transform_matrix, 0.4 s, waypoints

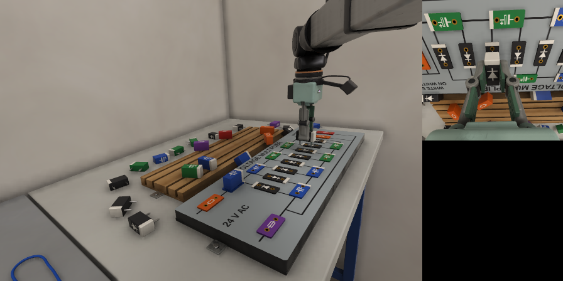R 476 -625 69, 1 0 -100, 0 100 0, 19. Base. Camera 279 -12 256, 63 -72 -30, -77 -63 -9
matrix: -1.000 -0.004 0.008 0.476 -0.004 1.000 0.005 -0.625 -0.009 0.005 -1.000 0.069; gripper: 0.019
base: 0.000 0.000 0.000

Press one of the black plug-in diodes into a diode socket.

matrix: -1.000 -0.004 0.001 0.475 -0.004 1.000 0.003 -0.625 -0.001 0.003 -1.000 0.060; gripper: 0.000
